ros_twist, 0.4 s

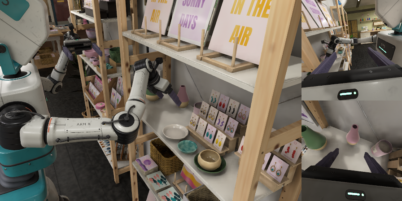R 677 -72 76, 60 16 -79, 26 -97 0, 105. L 365 171 285, 3 -99 -14, -100 -4 3, 128. Camera 132 -917 582, 41 79 -45, 88 -47 -2

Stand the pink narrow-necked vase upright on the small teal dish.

right_twist: {linear: {x: 0.014, y: 0.008, z: -0.003}, angular: {x: 0.00, y: 0.00, z: 0.00}}
right_gripper: {position: 0.105}
left_twist: {linear: {x: 0.000, y: 0.000, z: 0.000}, angular: {x: 0.00, y: 0.00, z: 0.00}}
left_gripper: {position: 0.128}
